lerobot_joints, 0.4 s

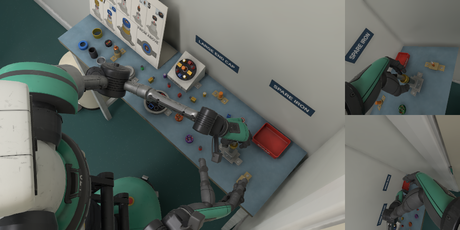R joints 17 13 -20 139 22 -82 110, 435 -10 378, 34 92 -22, 80 -40 -44, 96, tips 15 -12 123, 21 106 124, 4 106 125, -13 107 122, -28 104 102. L joints 30 31 -40 101 18 -75 41, 527 149 109, 0 1 -100, -100 -1 0, 34, tips 15 -22 125, 24 -71 126, 6 -70 125, -10 -42 59, -22 -40 53. Torso joints 390. Base. Camera 320 -202 1166, 2 41 -91, 99 -10 -3
{"right_j1.pos": 16.9, "right_j2.pos": 13.3, "right_j3.pos": -20.0, "right_j4.pos": 139.0, "right_j5.pos": 22.5, "right_j6.pos": -82.5, "right_j7.pos": 110.4, "right_grip.pos": 100, "right_thumb_x.pos": 14.9, "right_thumb_y.pos": -12.0, "right_thumb_z.pos": 123.1, "right_index_x.pos": 21.1, "right_index_y.pos": 105.7, "right_index_z.pos": 124.2, "right_middle_x.pos": 3.9, "right_middle_y.pos": 106.3, "right_middle_z.pos": 125.3, "right_ring_x.pos": -12.5, "right_ring_y.pos": 106.7, "right_ring_z.pos": 121.6, "right_little_x.pos": -28.1, "right_little_y.pos": 104.4, "right_little_z.pos": 102.2, "left_j1.pos": 30.4, "left_j2.pos": 31.0, "left_j3.pos": -39.6, "left_j4.pos": 100.5, "left_j5.pos": 18.1, "left_j6.pos": -75.1, "left_j7.pos": 40.9, "left_grip.pos": 35, "left_thumb_x.pos": 14.5, "left_thumb_y.pos": -21.8, "left_thumb_z.pos": 124.9, "left_index_x.pos": 24.2, "left_index_y.pos": -70.6, "left_index_z.pos": 125.8, "left_middle_x.pos": 6.3, "left_middle_y.pos": -70.3, "left_middle_z.pos": 125.3, "left_ring_x.pos": -10.4, "left_ring_y.pos": -41.6, "left_ring_z.pos": 59.3, "left_little_x.pos": -21.8, "left_little_y.pos": -40.1, "left_little_z.pos": 53.4, "t1.pos": 389.6, "forward.pos": 0.0, "left.pos": 0.0, "turn_left.pos": 0.0}

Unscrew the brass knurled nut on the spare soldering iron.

{"right_j1.pos": 16.9, "right_j2.pos": 13.3, "right_j3.pos": -19.9, "right_j4.pos": 139.0, "right_j5.pos": 22.5, "right_j6.pos": -82.4, "right_j7.pos": 110.4, "right_grip.pos": 100, "right_thumb_x.pos": 14.9, "right_thumb_y.pos": -12.0, "right_thumb_z.pos": 123.1, "right_index_x.pos": 21.1, "right_index_y.pos": 105.6, "right_index_z.pos": 124.2, "right_middle_x.pos": 3.9, "right_middle_y.pos": 106.3, "right_middle_z.pos": 125.3, "right_ring_x.pos": -12.6, "right_ring_y.pos": 106.7, "right_ring_z.pos": 121.6, "right_little_x.pos": -28.1, "right_little_y.pos": 104.3, "right_little_z.pos": 102.2, "left_j1.pos": 38.5, "left_j2.pos": 38.0, "left_j3.pos": -41.9, "left_j4.pos": 88.2, "left_j5.pos": 64.3, "left_j6.pos": -61.8, "left_j7.pos": -23.6, "left_grip.pos": 35, "left_thumb_x.pos": 14.4, "left_thumb_y.pos": -22.8, "left_thumb_z.pos": 124.9, "left_index_x.pos": 24.3, "left_index_y.pos": -71.2, "left_index_z.pos": 125.8, "left_middle_x.pos": 6.3, "left_middle_y.pos": -70.8, "left_middle_z.pos": 125.3, "left_ring_x.pos": -10.4, "left_ring_y.pos": -40.1, "left_ring_z.pos": 65.5, "left_little_x.pos": -21.0, "left_little_y.pos": -39.5, "left_little_z.pos": 59.3, "t1.pos": 389.7, "forward.pos": 0.1, "left.pos": 0.0, "turn_left.pos": 0.0}
